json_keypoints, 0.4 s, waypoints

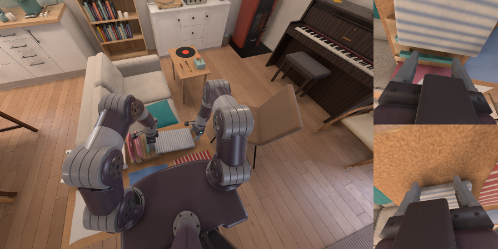R 392 -201 30, -1 23 -97, -100 1 1, 72. L 396 103 93, -1 23 -97, -100 1 1, 72. Base. Camera 9 -22 859, 50 -16 -85, -30 -95 0
{"right": {"points": [393.3, -228.0, 147.3, 438.0, -201.3, 29.8, 346.0, -200.7, 31.0]}, "left": {"points": [397.8, 75.4, 210.2, 350.5, 103.1, 94.0, 442.3, 102.3, 92.7]}, "base": [0.0, 0.0, 0.000]}

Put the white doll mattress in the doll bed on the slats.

{"right": {"points": [392.6, -227.0, 143.9, 437.6, -200.3, 26.6, 345.6, -199.6, 27.5]}, "left": {"points": [397.5, 76.0, 207.4, 350.6, 103.6, 91.0, 442.4, 102.7, 90.0]}, "base": [0.1, -0.1, 0.000]}
